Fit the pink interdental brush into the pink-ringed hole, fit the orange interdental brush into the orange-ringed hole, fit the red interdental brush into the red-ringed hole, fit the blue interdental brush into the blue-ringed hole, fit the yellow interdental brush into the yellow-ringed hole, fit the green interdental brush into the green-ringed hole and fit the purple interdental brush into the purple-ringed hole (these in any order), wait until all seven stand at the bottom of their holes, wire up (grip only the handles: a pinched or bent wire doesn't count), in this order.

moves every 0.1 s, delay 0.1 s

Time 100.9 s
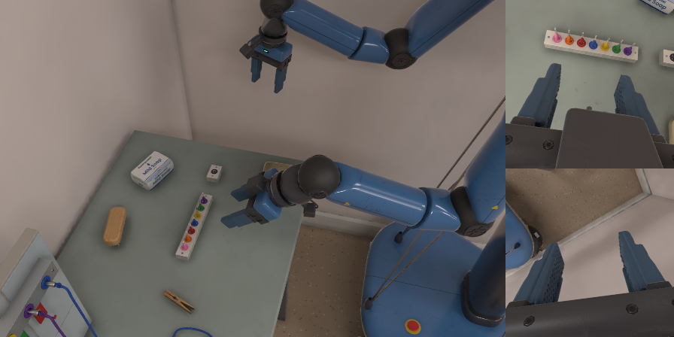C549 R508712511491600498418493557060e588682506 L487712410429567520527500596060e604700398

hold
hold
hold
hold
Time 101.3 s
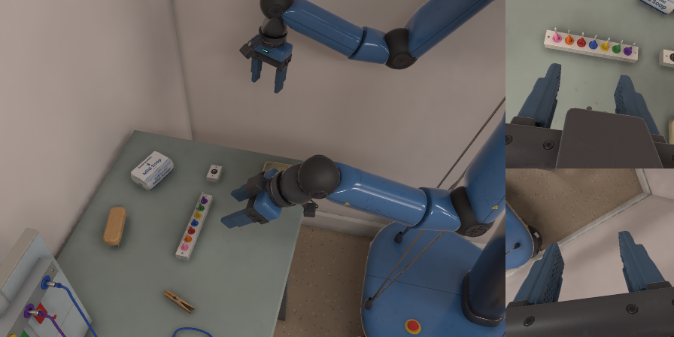C549 R508712511491600498418493557060e588682506 L487712410429567520527500596060e604700398

hold
hold
hold
hold
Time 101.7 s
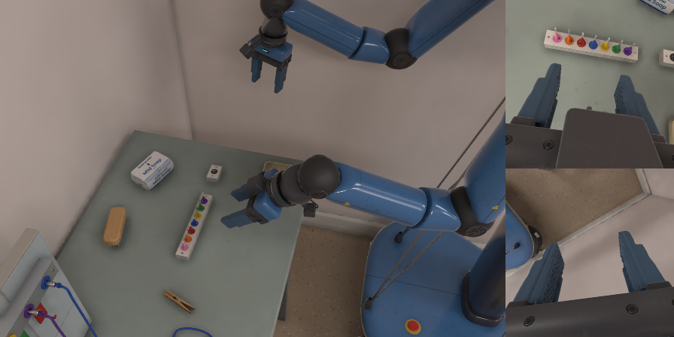C549 R508712511491600498418493557060e588682506 L487712410429567520527500596060e604700398

hold
hold
hold
hold
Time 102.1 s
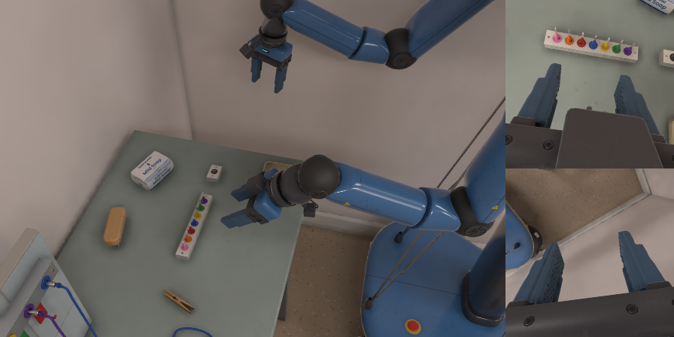C549 R508712511491600498418493557060e588682506 L487712410429567520527500596060e604700398

hold
hold
hold
hold
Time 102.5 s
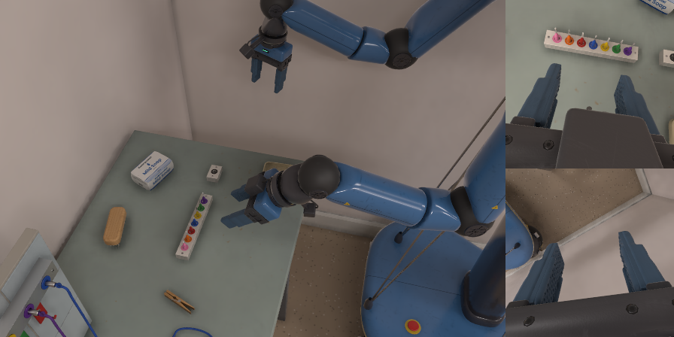C549 R508712511491600498418493557060e588682506 L487712410429567520527500596060e604700398

hold
hold
hold
hold
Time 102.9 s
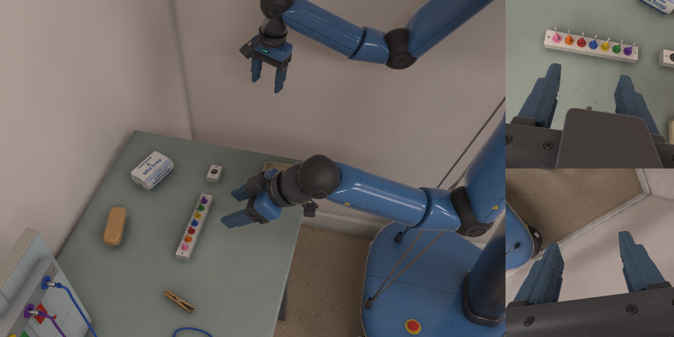C549 R508712511491600498418493557060e588682506 L487712410429567520527500596060e604700398

hold
hold
hold
hold
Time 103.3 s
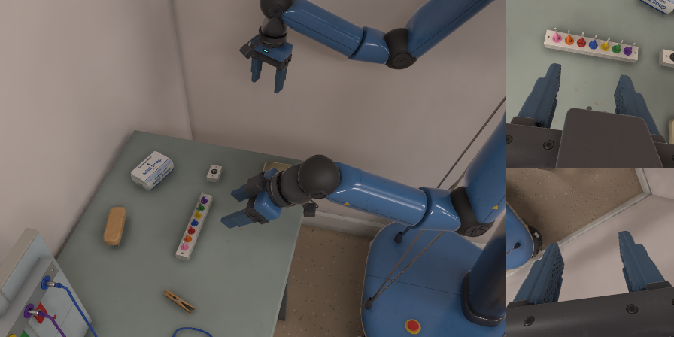C549 R508712511491600498418493557060e588682506 L487712410429567520527500596060e604700398

done
